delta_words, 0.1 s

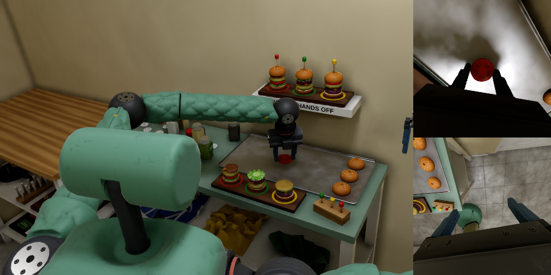R 503 581 825, 0 100 0, 89 0 -45, 110. L 185 771 1154, 0 98 21, 100 0 2, 50. Camera 817, -6 49 87, 99 12 0

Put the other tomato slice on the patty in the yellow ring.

R right 0 L left 10 up 17 near 45 cw 10 close 1
